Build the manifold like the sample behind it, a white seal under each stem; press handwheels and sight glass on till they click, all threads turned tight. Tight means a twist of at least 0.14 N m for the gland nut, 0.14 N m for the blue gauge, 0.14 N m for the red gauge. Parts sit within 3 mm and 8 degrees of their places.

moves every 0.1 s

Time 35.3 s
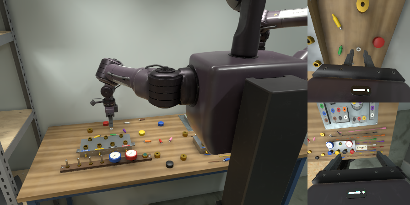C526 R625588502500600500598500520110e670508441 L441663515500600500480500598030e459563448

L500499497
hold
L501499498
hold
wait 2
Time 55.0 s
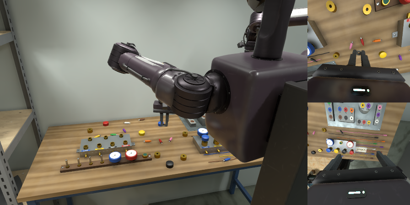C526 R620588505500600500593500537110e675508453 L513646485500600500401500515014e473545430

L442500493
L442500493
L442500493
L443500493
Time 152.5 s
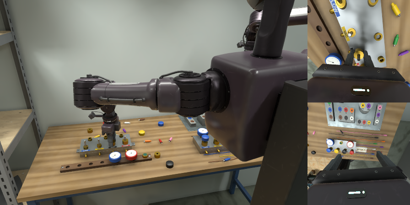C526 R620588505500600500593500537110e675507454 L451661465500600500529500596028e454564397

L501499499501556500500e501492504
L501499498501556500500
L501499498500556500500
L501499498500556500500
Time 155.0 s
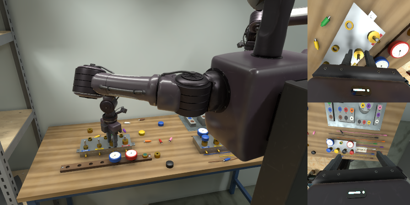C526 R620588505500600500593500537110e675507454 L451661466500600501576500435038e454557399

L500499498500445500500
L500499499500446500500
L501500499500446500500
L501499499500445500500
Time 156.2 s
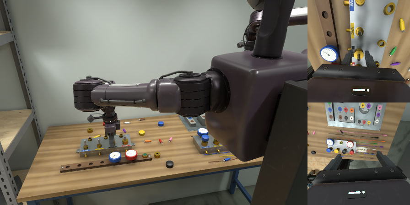C526 R620588505500600500593500537110e675507454 L451661465500600500476500597038e454565396

L501498499500446500500
L501499499500445500500
L501500499500445500500
L501499499500449500481
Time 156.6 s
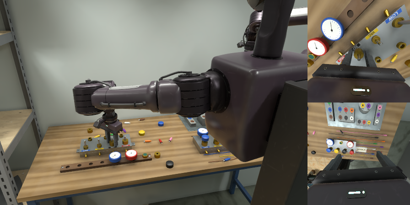C526 R620588505500600500593500537110e675507453 L451661465500600500412500547038e454568395

L501499499500469500500
L501499499500489500500
hold
hold
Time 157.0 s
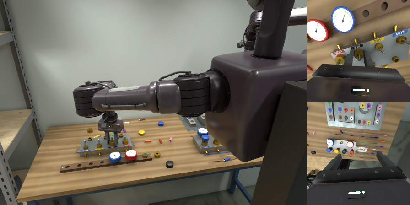C526 R620588505500600500593500537110e675507454 L451661465500600500402500520029e454569395

hold
L501499499500505500500
L501499499500525500500e501494503
L501499499500546500500
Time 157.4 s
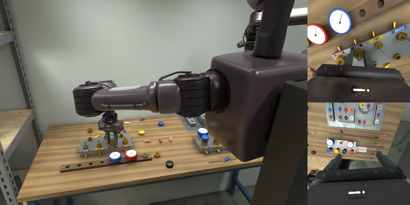C526 R620588505500600500593500537110e675507454 L451661465500600500407500536029e454568395

L501499499500556500500
L501499499500558500500
L501499499500558500500
L501499499500558500500e502492506
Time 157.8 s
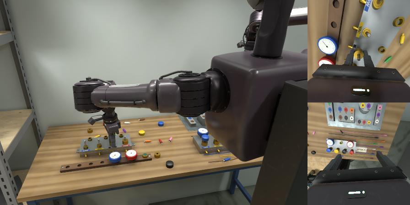C526 R620588505500600500593500537110e675507454 L451661465500600500468500595029e454566396

L501499499500558500500
L501499499500558500500
L501499499500558500500
L501499499500558500500
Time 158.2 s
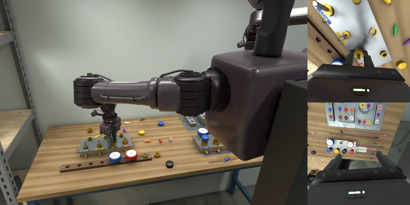C526 R620588505500600500593500537110e675507454 L451661465500600500553500585029e454563397

L501499498501558500500
L501499498501558500500e501490505
L501499498500558500500
L501499498500558500500
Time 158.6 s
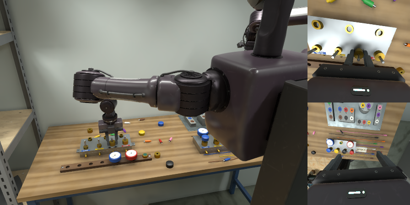C526 R620588505500600500593500537110e675507454 L451661465500600500599500513029e454559398

L501499499500558500500
L501499499500558500500
L500499499500558500500
L500499499500556500500
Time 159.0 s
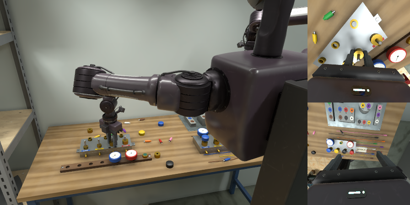C526 R620588505500600500593500537110e675507454 L451661465500600500573500431029e454556400

L500499499501545500500
L500499499501531500500e504493505
L500499499500516500500
L501499499500506500500
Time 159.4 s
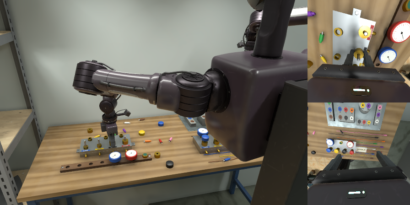C526 R620588505500600500593500537110e675507454 L451661465501600500533500405029e455554401

hold
hold
L501499499500501500510
L501499499500501500509
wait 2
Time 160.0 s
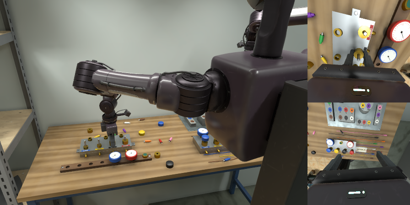C526 R620588505500600500593500537110e675507454 L451661465501600500532500405031e454554401

hold
hold
hold
hold
L500495499
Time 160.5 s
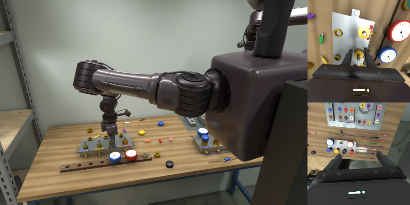C526 R620588505500600500593500537110e675507454 L451661465501600500531500405038e455554401

L500489499
L500479498
L500472498
L501472499
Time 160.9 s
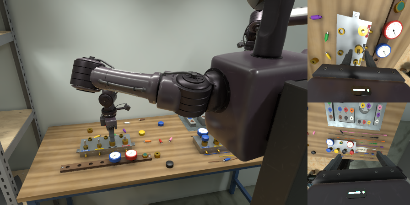C526 R620588505500600500593500537110e675507454 L451651465500600501531500405038e454550398

L501476499
L500483499
L500490499
L501495499
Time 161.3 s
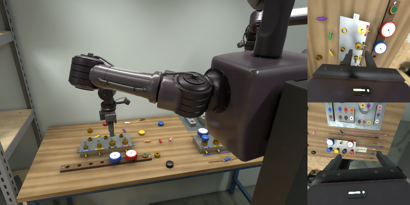C526 R620588505500600500593500537110e675507454 L451645465501600500531500405038e454548396

hold
hold
hold
B500503499
B502511495
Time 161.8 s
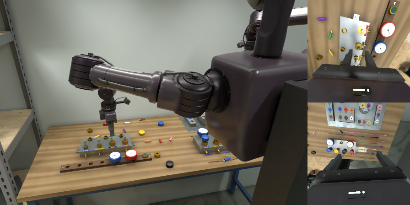C526 R620588505500600500593500537110e675507453 L451645465500600500531500405038e453548396

L499500499 B505522490
B507533486
B509543483
B511550479
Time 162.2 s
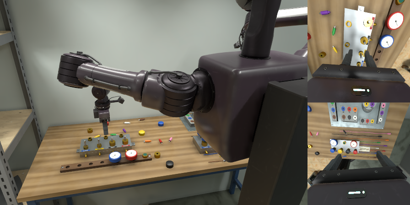C526 R612588502500600500594500533110e664507448 L441645469500600500527500404038e441548399

B512555477
B513556476
B513555476
B512552477
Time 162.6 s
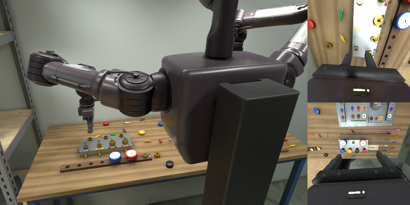C526 R594588495500600500597500526110e643507438 L422645475501600500520500402038e417548406

B510547480
B508540483
B506530487
B504519492
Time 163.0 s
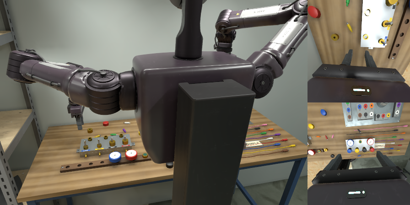C526 R582588492500600500598500521110e628507432 L409645481501600500514500401038e400548412

B502508497
hold
hold
hold
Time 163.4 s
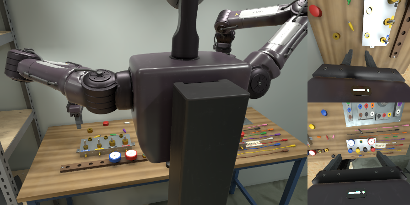C526 R582588492500600500598500520110e627507431 L409645482500600500514500401038e398548413

hold
hold
hold
hold
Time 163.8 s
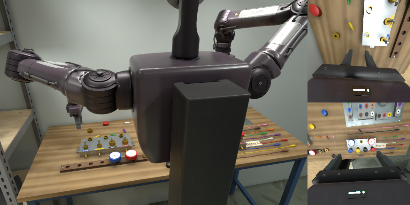C526 R581588492500600500598500520110e626507431 L408645482501600500514500401038e398548413

hold
L504497498500497500506
L509495497500493500500
L518497494500485500500
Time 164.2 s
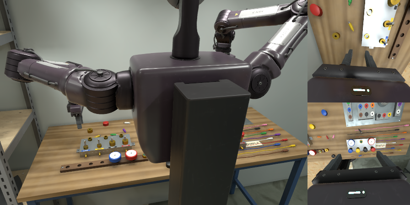C526 R581588492500600500598500520110e626507431 L410644481501600500519500402044e398548413

L528500491500476500500
L540501487500466500500
L549502485500459500500
L553502485500456500500
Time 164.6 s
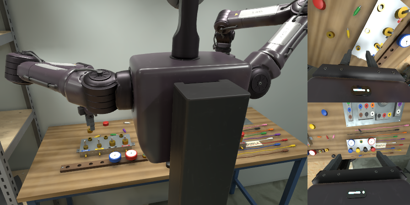C526 R581588492500600500598500520110e626507431 L426645477500600501563500422044e398550413

L554502484500454500500e507505515
L553502484500453500500e510502519
L553502484500454500500
L553503484500454499500
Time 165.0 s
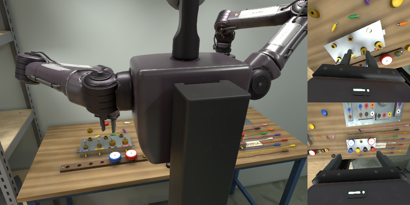C526 R581588492500600500598500520110e626508431 L450646470499600501598501481044e402552420

L553503484500453499500
L553502484500453500500
L553502484500454500500
L552502484500454500500
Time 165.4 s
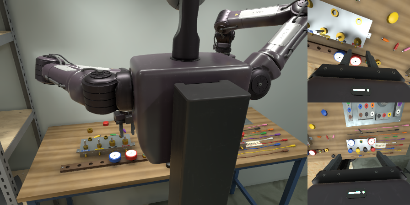C526 R581588492500600500598500520110e626508431 L474647464499600501587500549044e411557433

L551502484500455499500e534508531
L550502485500456499500e537498530
Re499498503 L548502485500457499500e544484530
L543504487500462500500e546479526
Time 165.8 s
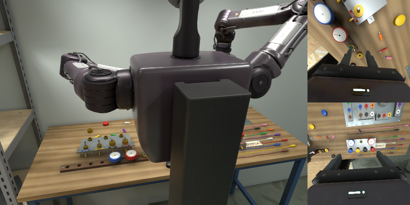C526 R581588492500600500598500520110e626507431 L496648457500600500538500592044e428556447

L534508489500469500500e540486519
L523514492500477499500e527501511
L511524495500488499500
L503526497500495499500
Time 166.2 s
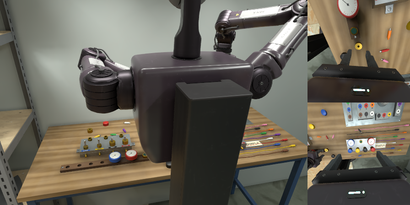C526 R582588492500600500598500520110e626507431 L508656454499600500505500600044e441555453

L500518499
L499510499
hold
hold
